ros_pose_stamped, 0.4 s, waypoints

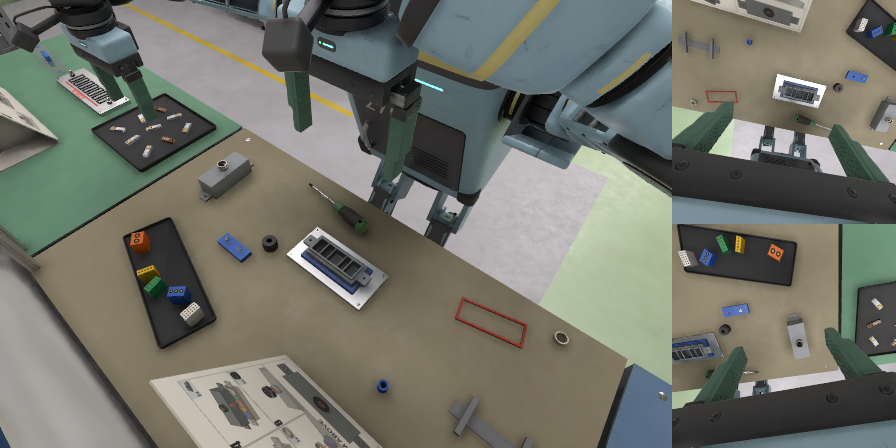R 469 -326 1157, 0 0 -100, 6 -100 0, 90. L 424 106 1267, 0 0 -100, 0 -100 0, 110. Base. Camera 656 293 1504, -47 -41 -78, -65 76 -1
right_pose: {position: {x: 0.4688, y: -0.3259, z: 1.1568}, orientation: {x: 1.000, y: 0.028, z: 0.001, w: 0.002}}
right_gripper: {position: 0.0900}
left_pose: {position: {x: 0.4236, y: 0.1061, z: 1.2674}, orientation: {x: -1.000, y: -0.001, z: 0.001, w: 0.001}}
left_gripper: {position: 0.1100}
base: {forward: 0.0000, left: 0.0000, turn_left: 0.000}

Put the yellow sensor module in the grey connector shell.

right_pose: {position: {x: 0.5320, y: -0.2893, z: 1.0645}, orientation: {x: 0.970, y: 0.244, z: -0.001, w: 0.001}}
right_gripper: {position: 0.0426}
left_pose: {position: {x: 0.4350, y: 0.2025, z: 1.1958}, orientation: {x: -1.000, y: -0.001, z: 0.000, w: 0.000}}
base: {forward: -0.0001, left: 0.0001, turn_left: 0.000}
